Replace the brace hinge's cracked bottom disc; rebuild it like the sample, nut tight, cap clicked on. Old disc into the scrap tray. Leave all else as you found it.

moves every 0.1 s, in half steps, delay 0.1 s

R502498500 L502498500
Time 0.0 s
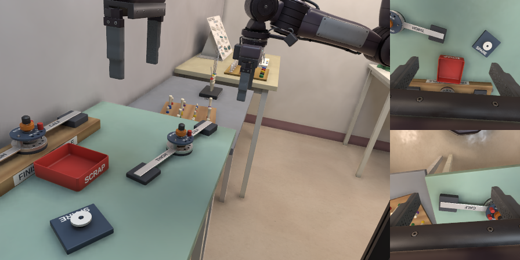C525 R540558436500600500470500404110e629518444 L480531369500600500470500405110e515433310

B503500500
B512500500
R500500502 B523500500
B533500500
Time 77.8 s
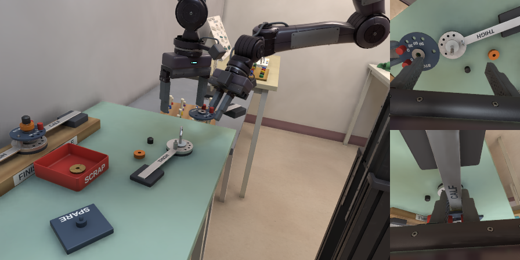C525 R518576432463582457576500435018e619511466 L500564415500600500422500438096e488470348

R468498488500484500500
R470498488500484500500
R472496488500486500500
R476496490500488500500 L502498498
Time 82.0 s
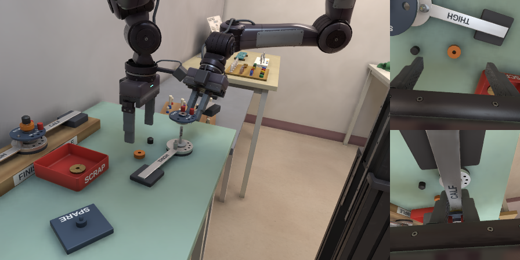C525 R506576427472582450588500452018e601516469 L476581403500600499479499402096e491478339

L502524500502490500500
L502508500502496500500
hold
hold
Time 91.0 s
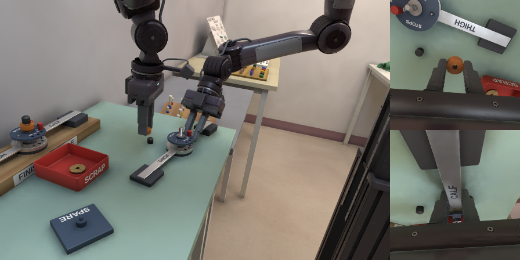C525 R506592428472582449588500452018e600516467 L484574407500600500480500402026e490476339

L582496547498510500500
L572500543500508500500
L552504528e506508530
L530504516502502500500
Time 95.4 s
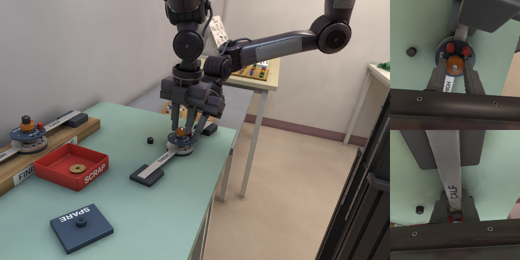C525 R506592428472582449588500452018e600516467 L500581417500600500586500449026e487463361

L500504500500610500500
L500504500500610502500
L500502500500606502500
L500502500500598500500
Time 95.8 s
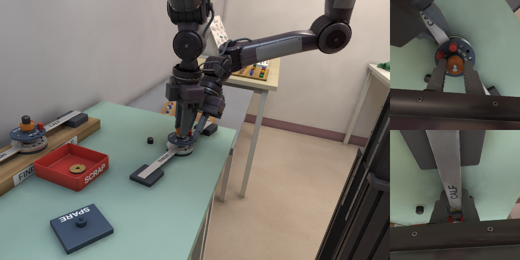C525 R506592428472582450587500452018e600516467 L500581417500600500522500402026e488458366

L500502500500576500500
L500502500500550500500e510470538
L500502500500526500500
hold
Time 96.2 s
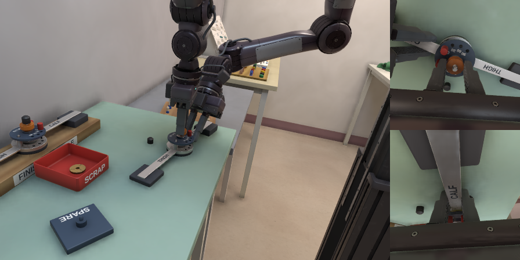C525 R506592428472582450587500451018e600516467 L500581417500600500481500402026e489452373

hold
L500502498500500500510
hold
hold
hold
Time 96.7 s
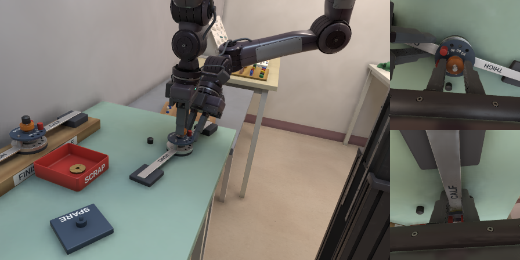C525 R506592428472582450587500451018e600516467 L500581417500600500480500402036e489452373

L502502498
hold
L502498498500496502500
L502498498500474502500
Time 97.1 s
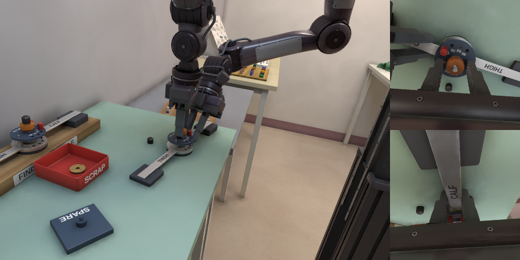C525 R506592428472582449588500452018e600516467 L500581417500600500484499401036e489452373

L502498498500446500500
L500500498502418500500
L502500498502400500500e492546452
L502498496500394500500
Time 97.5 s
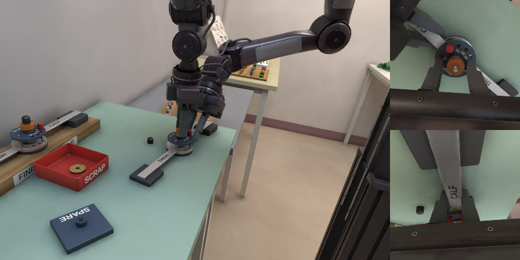C525 R506592428472582449588500452018e600516467 L501581417500600500547500412036e488459366

L500498496500392500500
L502500498500392500500
L502500498500392500500
L502500500500392502500
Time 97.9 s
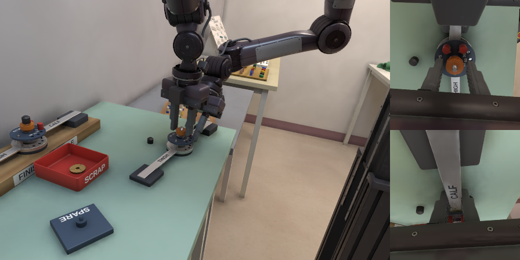C525 R506592428472582450587500452018e600516467 L500581417500600500594500465036e488468358

L502500500500390502500
L502498498500390500500
L500498498500392500500
L502500498500392502500
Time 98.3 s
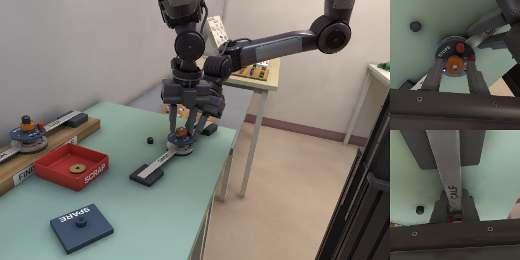C525 R506592428472582450587500452018e600516467 L500581417500600500589500545036e490476353

L502500498500392502500
L502498500500392500500e512524486
L500498500500392500500
L502498498500392502500
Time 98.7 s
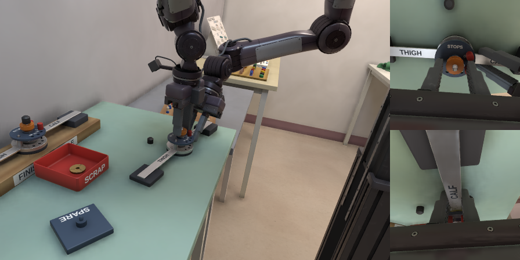C525 R506592428472582450587500452018e600516467 L500581417500600500527500596036e494482350

L502500498500392502500
L502500500502392500500
L502500498500390500500
L502498498500390500500
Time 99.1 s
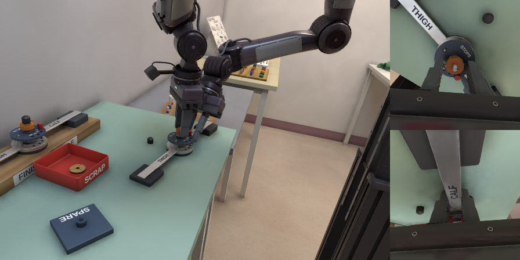C525 R506592428472582450587500452018e600516467 L500581417500600500447500585036e498489346

L502498500500392500500
L502500498500392500500
L502500498500392502500e518520496
L502498498500392502500
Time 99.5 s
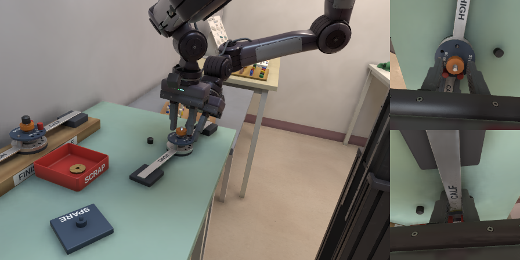C525 R506592428472582450587500452018e600516467 L500581417499600500400499509036e503495345

L502498500500392500500
L502498500500392500500
L500498498500392500500
L500500498500390500500
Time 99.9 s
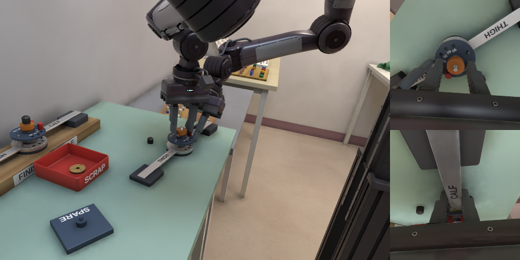C525 R506592428472582450587500452018e600516467 L500581417500600500420500441036e508500344

L502500498500394500500
L502498500500410502500
L502498498500432502500
L502498498500462500500
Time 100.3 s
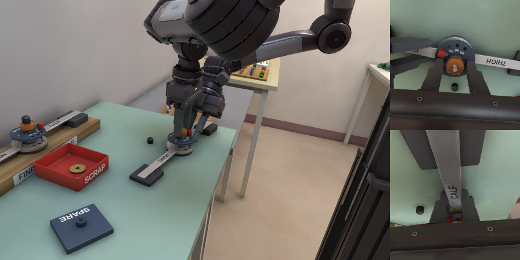C525 R506592428472582450587500452018e600516467 L500581417500600500475500403036e514504344

hold
hold
hold
L502500500500500500464
hold
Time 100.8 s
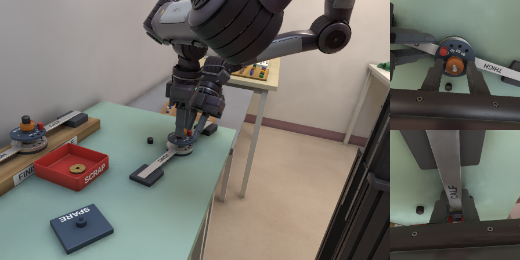C525 R506592428472582450587500452018e600516467 L501581417500600499480499402036e514505345

hold
L500498498
hold
hold
L500498498502514500500
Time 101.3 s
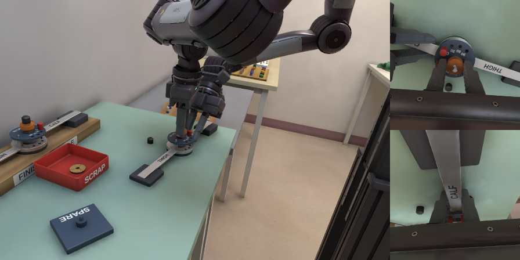C525 R506592428472582450587500452018e600516467 L501581417500600499480499402026e514505345

L500498498502540500500
L500498498500570500500
L502498500500592500500e468476500
L502498500502604500500
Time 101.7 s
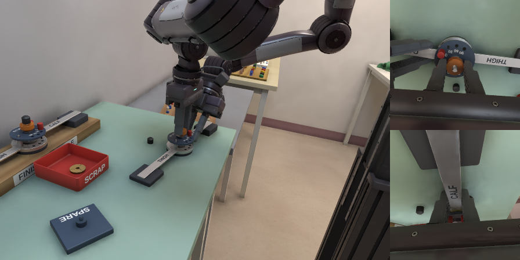C525 R506592428472582450587500451018e600516467 L500581417500600499445499417026e510501344

L502498500502608500500
L502498500500608500500
L502498500500608500500
L502498500500608498500
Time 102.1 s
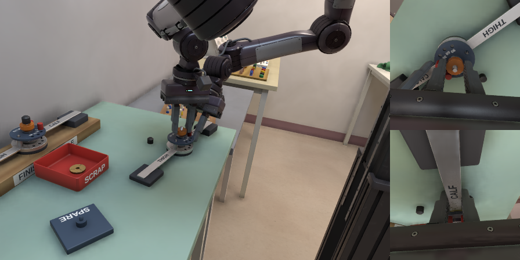C525 R506592428472582450587500452018e600516467 L500581417499600500401499483026e504496345

L502498498500610498500
L502498498500610500500
L502498498500608500500
L502498498500608498500
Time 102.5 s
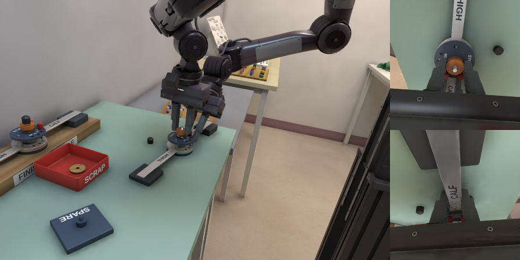C525 R506592428472582449588500452018e600516467 L500581417499600500421499561026e499491346

L502498498498610500500
L502498498498608500500e476466518
L502498498498608500500
L502498498498608500500
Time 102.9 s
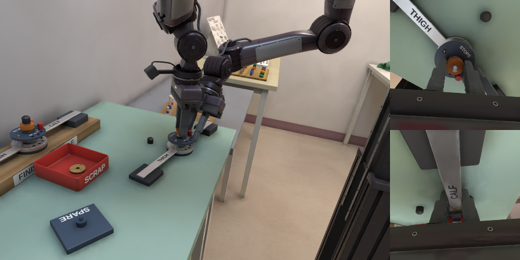C525 R506592428472582449588500452018e600517467 L500581417500600500491500600026e494484348

L502498498498610500500
L502498496498610500500
L502498496498608500500
L502498496498608500500
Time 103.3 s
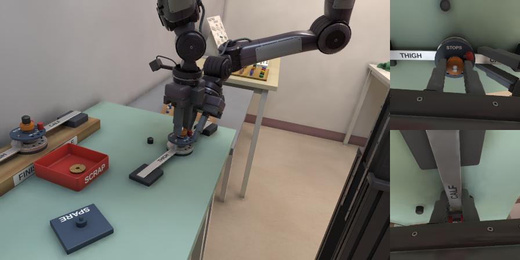C525 R506592428472582449588500452018e600517467 L500581417500600501575500566026e491477352

L502498496498608500500
L500498498498610502500
L500498498500610502500e490460532
L500498498500608500500
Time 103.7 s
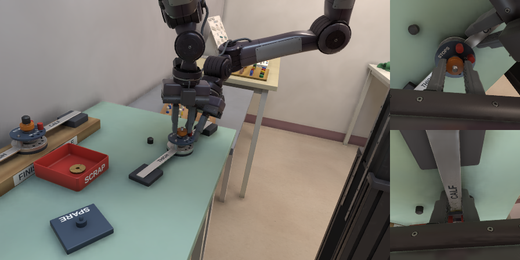C525 R506592428472582449588500452018e600516467 L501581417500600500600500500026e488469357

L500498498500608502500
L500498498500608502500e498472526
L500498498500608500500e500482520
L500498498500608500500
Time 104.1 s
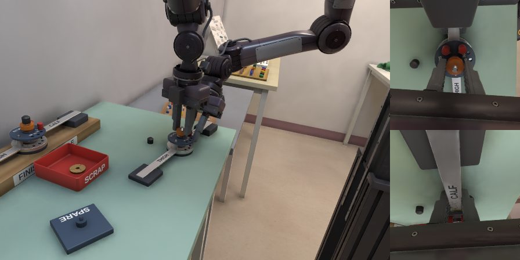C525 R506592428472582449588500452018e600516467 L501581417500600500568500426026e488463362

L500498498500610502500
L500498498500600502500
L500498500500580500500e506464538
L500498500500554500500e510458544
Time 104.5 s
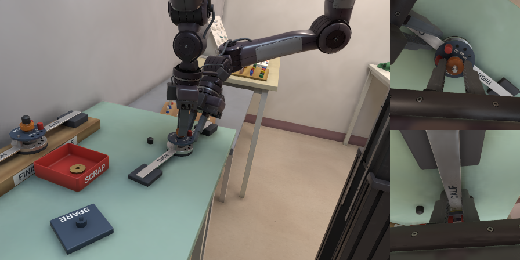C525 R506592428472582450587500451018e600516467 L501581417500600500491500400026e488455369

L500498500500524500500
hold
hold
L500498498500500502510
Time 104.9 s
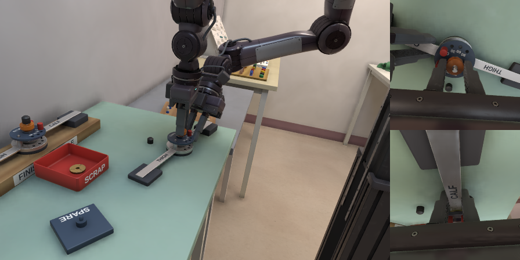C525 R506592428472582450587500451018e600517467 L501581417500600500480500402026e489452373

hold
hold
hold
hold
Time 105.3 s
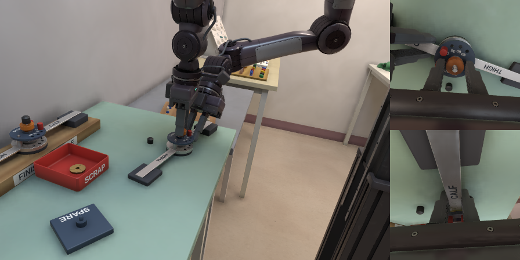C525 R506592428472582450587500451018e600517467 L500581417500600500480500402036e489452373

hold
L502498498500496500500
L502498498500472500500
L502500498500444500500
L502500498502418500500
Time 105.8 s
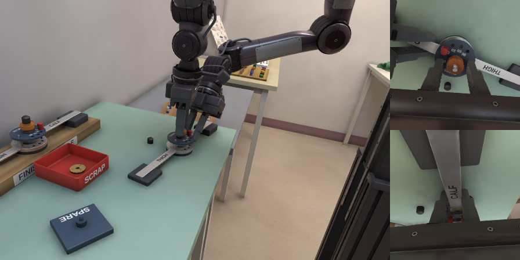C525 R506592428472582450587500451018e600517467 L500581417500600499495499400036e488454371

L504500498502400500500e492542454
L502498498500394500500e496552450
L500498496500392500500
L500500496500392500500
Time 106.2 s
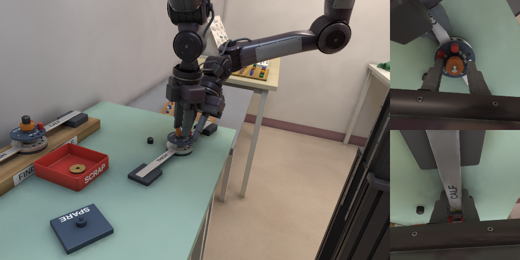C525 R506592428472582450587500451018e600516467 L501581417500600500564500423036e488464361

L502500498500392500500
L502498500500392502500
L502498500500392502500
L502500500500392500500
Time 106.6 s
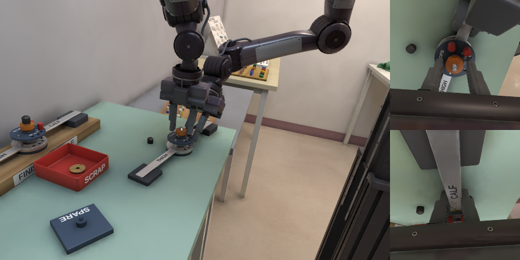C525 R506592428472582450587500451018e600516467 L500581417500600500600500495036e489472355

L500500498500392500500
L502498498500392502500
L502498498500392502500
L502500500502392500500e510522488
